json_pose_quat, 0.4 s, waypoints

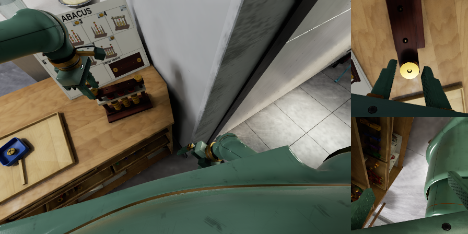R 238 -107 676, 9 56 -82, -63 -61 -48, 110. L 509 181 915, 0 -1 -100, -98 21 0, 38. Camera 139 -16 1323, 44 -11 -89, -25 -97 0
{"right": {"position": [0.238, -0.107, 0.676], "rotation": [0.292, -0.895, 0.332, 0.060], "gripper": 0.110}, "left": {"position": [0.509, 0.181, 0.915], "rotation": [0.003, 0.627, -0.779, 0.002], "gripper": 0.038}}

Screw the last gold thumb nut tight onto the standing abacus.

{"left": {"position": [0.510, 0.181, 0.914], "gripper": 0.000}}
